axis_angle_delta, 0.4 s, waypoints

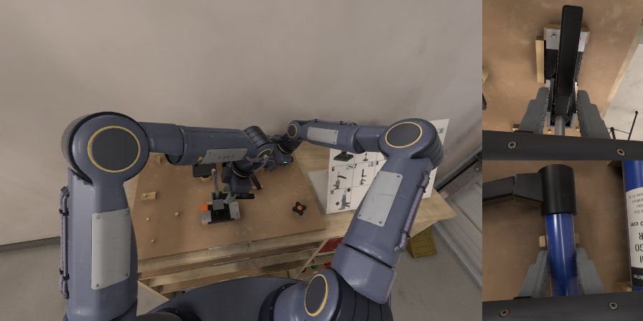R 590 -217 49, 23 36 -90, 97 0 24, 28. L 406 -35 144, 0 34 -94, -100 1 0, 31. Base. Camera 50 -15 724, 64 -11 -76, -17 -99 0

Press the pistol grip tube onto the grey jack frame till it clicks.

right position: 0.0 0.0 0.3; rotation: 0.99 0.08 0.06 0.1; gripper: 0.0
left position: 0.5 -0.9 2.3; rotation: -0.39 -0.08 0.92 1.3
base: 0.0 0.0 0.0
